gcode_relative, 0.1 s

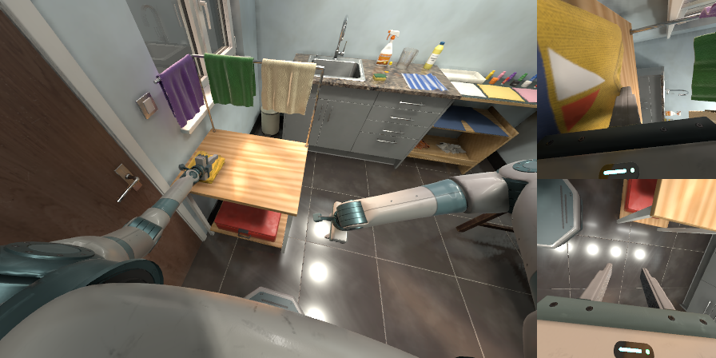R 473 -153 911, 26 0 -97, 97 1 26, 60. L 779 504 868, 94 0 -35, 35 0 94, 0. Base. Head 14 52. Camera 128 19 1619, 59 15 -79, 24 -97 0

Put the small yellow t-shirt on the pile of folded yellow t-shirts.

T2 G91 G1 X-1.2 Y-0.7 Z7.8 A0.0 B0.0 C0.0 S15.0
